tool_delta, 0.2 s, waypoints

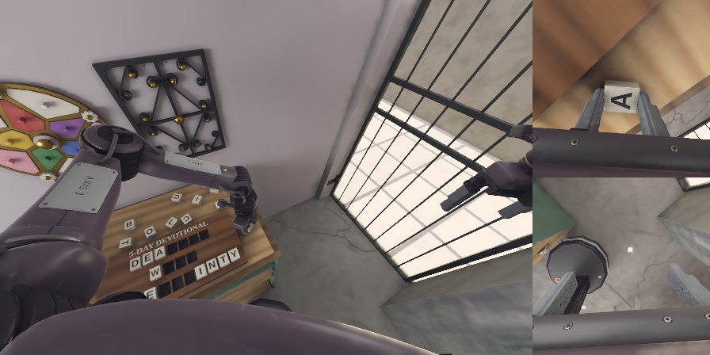R 466 346 200, 0 100 0, 99 0 -16, 110. L -77 687 317, 0 100 0, 35 -1 94, 39. Base. Camera 725, 0 76 64, 100 0 0

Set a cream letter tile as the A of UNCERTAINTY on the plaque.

R500500500500500500500 L501500498500500500490
